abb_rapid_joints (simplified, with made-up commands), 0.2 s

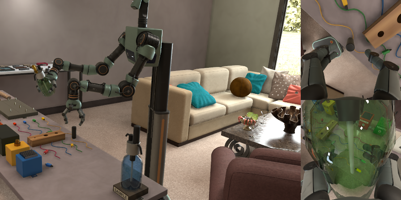R joints 35 -1 65 41 -74 29, 692 -81 231, 39 64 -66, 86 -51 1, 62, tips 0 -42 145, 12 36 145, -12 38 145. L joints 18 -2 82 -2 -100 160, 520 224 104, 0 0 -100, 94 -34 0, 69, tips 0 44 145, 12 -42 146, -12 -42 147. Torso joints 917. Base. Camera 637 1938 720, -32 -91 -26, -95 31 7
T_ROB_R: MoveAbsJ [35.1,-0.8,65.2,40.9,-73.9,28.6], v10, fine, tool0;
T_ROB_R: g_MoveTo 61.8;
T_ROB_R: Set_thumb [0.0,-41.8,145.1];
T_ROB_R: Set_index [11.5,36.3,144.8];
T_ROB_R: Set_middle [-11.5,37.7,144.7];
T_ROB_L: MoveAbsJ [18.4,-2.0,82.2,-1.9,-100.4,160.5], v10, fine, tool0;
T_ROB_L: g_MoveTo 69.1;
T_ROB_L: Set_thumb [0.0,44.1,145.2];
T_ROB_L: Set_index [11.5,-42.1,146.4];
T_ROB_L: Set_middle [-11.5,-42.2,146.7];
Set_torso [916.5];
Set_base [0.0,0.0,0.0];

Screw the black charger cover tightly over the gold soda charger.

T_ROB_R: MoveAbsJ [35.0,-0.8,65.7,40.8,-74.2,28.9], v20, fine, tool0;
T_ROB_R: g_MoveTo 47.0;
T_ROB_R: Set_thumb [0.0,-12.0,139.2];
T_ROB_R: Set_index [11.5,11.1,140.6];
T_ROB_R: Set_middle [-11.5,11.9,139.2];
T_ROB_L: MoveAbsJ [18.1,-2.0,78.7,-1.8,-96.6,160.5], v150, fine, tool0;
T_ROB_L: g_MoveTo 60.0;
T_ROB_L: Set_thumb [0.0,39.1,145.2];
T_ROB_L: Set_index [11.5,-37.1,146.4];
T_ROB_L: Set_middle [-11.5,-37.2,146.7];
Set_base [-0.1,0.0,0.0];
